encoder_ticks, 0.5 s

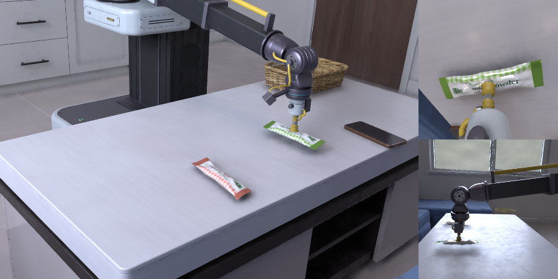R joints -88 80 217 217 0 -78 -93, 79 909 29, 0 4 -100, 3 -100 -4, 0. Torso joints 345. Camera 1067 1657 528, -62 -68 -40, -75 66 5
1045,2963,217,217,2047,1158,987,0,345

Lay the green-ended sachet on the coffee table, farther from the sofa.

1050,2976,194,194,2050,1259,981,0,345
